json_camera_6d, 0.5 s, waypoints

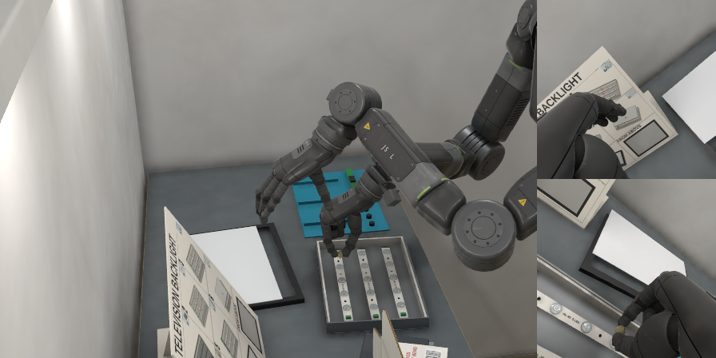R 143 146 1806, 1 88 47, -100 2 -1, 1, tips 15 34 124, 16 56 125, 6 45 63, -10 43 56, -22 42 51. L 49 51 1581, 5 89 46, 99 -9 5, 96, tips 15 12 123, 21 -106 124, 4 -106 125, -13 -107 122, -28 -104 102. Base. Camera 1827, -5 -89 -46
{"right": {"position": [0.143, 0.146, 1.806], "rotation": [0.020, 0.467, -0.884, -1.000, 0.019, -0.013], "gripper": 0.001, "thumb": [0.015, 0.034, 0.124], "index": [0.016, 0.056, 0.125], "middle": [0.006, 0.045, 0.063], "ring": [-0.010, 0.043, 0.056], "little": [-0.022, 0.042, 0.051]}, "left": {"position": [0.049, 0.051, 1.581], "rotation": [-0.087, -0.453, 0.887, 0.995, -0.086, 0.054], "gripper": 0.096, "thumb": [0.015, 0.012, 0.123], "index": [0.021, -0.106, 0.124], "middle": [0.004, -0.106, 0.125], "ring": [-0.013, -0.107, 0.122], "little": [-0.028, -0.104, 0.102]}, "base": [0.000, 0.000, 0.000]}

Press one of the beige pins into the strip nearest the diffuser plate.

{"right": {"position": [0.142, 0.168, 1.809], "rotation": [0.018, 0.459, -0.888, -1.000, 0.019, -0.011], "gripper": 0.000, "thumb": [0.016, 0.050, 0.119], "index": [0.018, 0.042, 0.120], "middle": [0.006, 0.045, 0.062], "ring": [-0.010, 0.044, 0.055], "little": [-0.022, 0.042, 0.051]}, "left": {"position": [0.050, 0.051, 1.581], "rotation": [-0.087, -0.453, 0.887, 0.995, -0.086, 0.054], "gripper": 0.096, "thumb": [0.015, 0.012, 0.123], "index": [0.021, -0.106, 0.124], "middle": [0.004, -0.106, 0.125], "ring": [-0.013, -0.107, 0.122], "little": [-0.028, -0.104, 0.102]}, "base": [0.000, 0.000, 0.000]}
